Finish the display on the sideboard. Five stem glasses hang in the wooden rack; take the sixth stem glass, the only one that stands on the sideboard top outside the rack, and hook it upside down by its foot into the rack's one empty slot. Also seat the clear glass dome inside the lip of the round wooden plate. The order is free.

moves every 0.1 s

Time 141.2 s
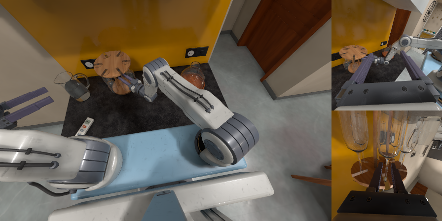C563 R424657394419496558442501419024e491591337 L408580306568516571572468438080e406510258

R501500499
R506500495
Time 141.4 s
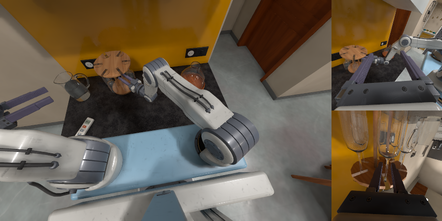C563 R424657394419496558442501419024e491591337 L408580306568516571572468438080e406510258

R513500491500500500503
R522500485
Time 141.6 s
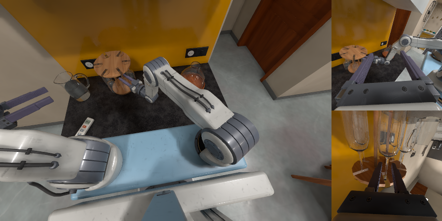C563 R425657392419496558442501419027e491590337 L408580306568516571572468438080e406510258

R529500479500500500521
R537500473
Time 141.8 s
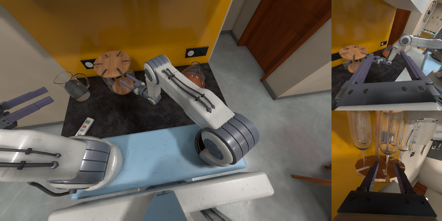C563 R431657388419496558442501419048e492588338 L408580306568516571572468438080e406510258

R542500469500500500522
R545500468
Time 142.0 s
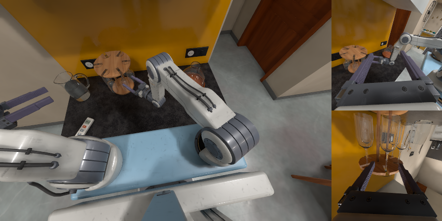C563 R439658383419497558442501419070e494587340 L408580306568516571572468438080e406510258

R544499469500500500510
R537499474
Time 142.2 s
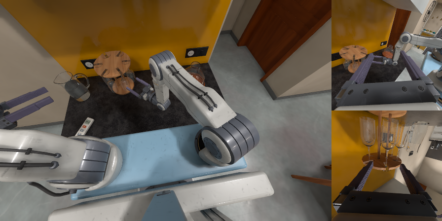C563 R446657378419497558442501419080e497586342 L408580306568516571572468438080e406510258

R527499480
R516500488
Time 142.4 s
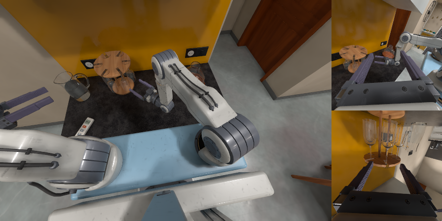C563 R450657375419497558442501419080e499586343 L408580306568516571572468438080e406510258

hold
hold
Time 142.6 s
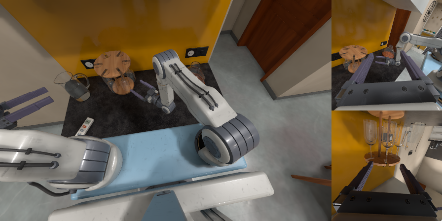C563 R451657374419497558442501419080e500586343 L408580306568516571572468438080e406510258

hold
hold
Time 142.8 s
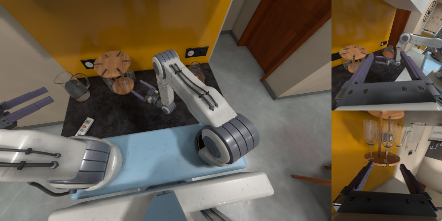C563 R451657374419497558442501419080e500586343 L408580306568516571572468438080e406510258

hold
hold
